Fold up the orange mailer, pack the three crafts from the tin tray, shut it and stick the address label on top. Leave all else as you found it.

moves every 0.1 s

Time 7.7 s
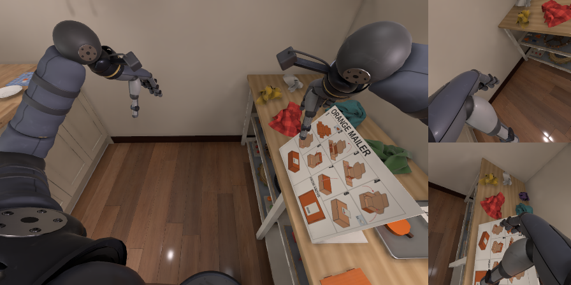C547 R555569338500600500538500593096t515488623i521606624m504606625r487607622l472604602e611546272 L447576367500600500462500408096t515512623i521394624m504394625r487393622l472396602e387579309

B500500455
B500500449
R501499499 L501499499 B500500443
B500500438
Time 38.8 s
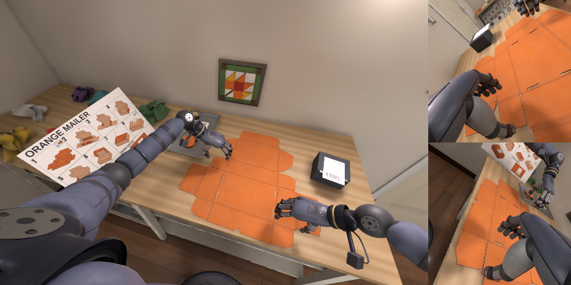C547 R560649301488599507415486551070t515504624i521590625m504590625r488590622l472592608e628579224 L502649371514599497403514518070t515496624i521411626m504411625r487410622l472409608e426606317

L500500500
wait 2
Li499499500m500501500
Lt500504500i498495500m500511498r500507499l500501500
Lt500510500i496489500m501534482r500528491l502519502
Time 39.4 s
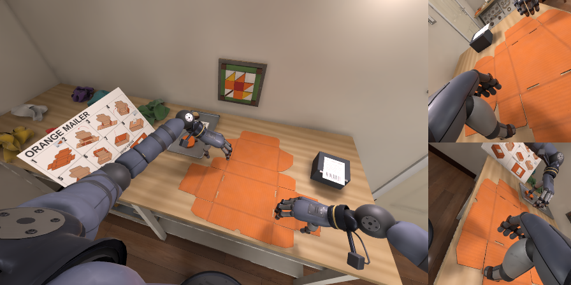C547 R561649301488599507415486551070t515504624i521590625m504590625r488590622l472592608e628579224 L502649371514599497403514518070t515498624i520407626m504418624r487415621l473410609e426606317

Lt500514499i495487498m502540463r502546467l506545490
Lt500512499i496490498m502531458r503540453l507550464
Lm502513472r502518459l504530452
Lr501504477l501507464
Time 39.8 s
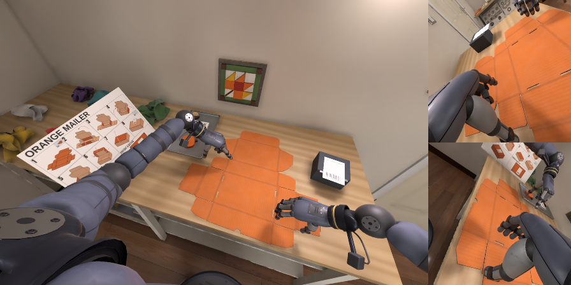C547 R561649301488599507415486551070t515504624i521590625m504590625r488590622l472592608e628579224 L502649371514599497403514518071t515512623i516394624m506456581r490460575l479463576e426606317

Lm500501494r500500492
Lm500499495
Rt500499500m500499500 Lr500500498l500500498
Rt500496500i499505500m500487497r500493499l500498501
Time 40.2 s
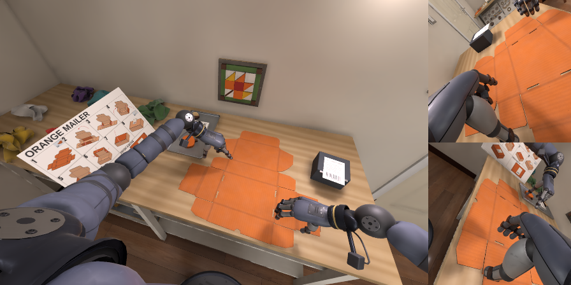C547 R561649301488599507415486551070t515504624i521590625m504589625r488590622l472592608e628579224 L502649371514599497403514518072t515512623i515394624m506456574r490460567l479461560e426606317

Rt500490500i497510500m501466481r500475491l502482503
Rt500486499i495514499m501459463r501456470l506455491
Rt500488498i495510498m502470459r502461454l507449465
Rt500493499i497505499m501488472r502478457l504470451
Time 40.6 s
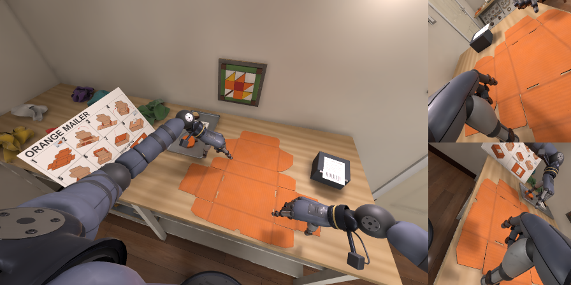C547 R561649301488599507415486551070t515490623i516604624m506545585r489542583l479539587e628579224 L502649371514599497403514518072t515512623i515394624m506456574r490460566l478461560e426606317

Rm501497488r501495475l500492463
Rm500499494l499503484
Rm500500496r500500498
R503502508500499500500t500508501i500493501r500500499l501501498 L499502500500501500500t500487502i500508502
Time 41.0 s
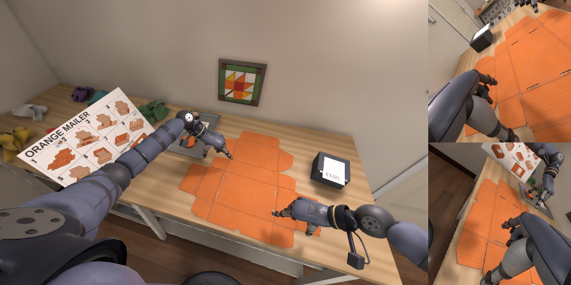C547 R561649301488599507415486551070t515488623i515603625m506544575r490540567l478539561e628579224 L502649371514599497403514518071t515512623i515395624m506456574r490460566l478461560e426606317

R509505522499497499500t500515501i500488501 L499507501500503501500t500484500i500511502
R515509535499495498500t500515499i500489500 L499510503501504502500t500486498i500514501
R519511543499495498500t500512494i500494498e488510535 L498511504501505502500t500491493i500512495
R520512546499495498500t501512487i500492489e485509538 L498511503500505502500t500489486i499511489
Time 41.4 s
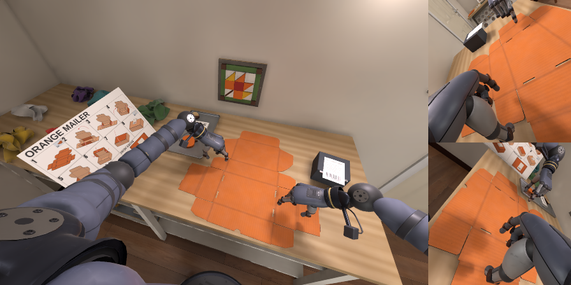C547 R568653317490599505411489545045t515507621i515589625m506544575r490540566l479539560e625583235 L501653372511599497404511525043t516493620i515413623m506456574r490460566l478461560e428605318

R520512547500494498500t501510486i501489484e481511540 L498510502500504502500t500490487i500510486
R520511546500494498500t501511498i501490497m500500498r500500499l500500499e478510541 L498510502501504502500t500491499i501509497m500501499r500500499l501499499
R520511544499495497500t499499500i499501497m500500499l500499500 L498510502501504502500t500500498i500500496m500501500r500499500l500499500
R518510540499496497500t498500496i500499494 L498510502500504502500t499500496i501501494
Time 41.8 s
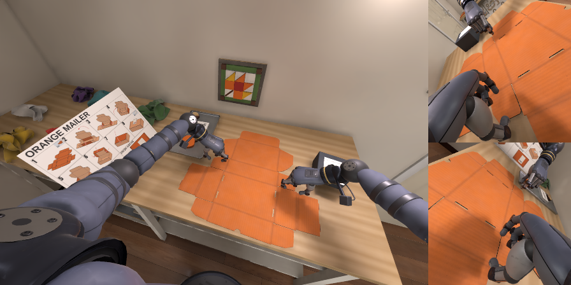C547 R577658337492600503407491537031t516516614i515580615m506544574r490540566l479539560e615587254 L500658373508600497405508531030t516484612i516421613m506457574r490460566l479461559e431605320

R515509533500496498500t500498494m500500501 L498510502500504501500t500501493m500500501r500500501
R511506523 L499507502501503501500i500501496
R505503510500499499500t501500498l500501500
hold
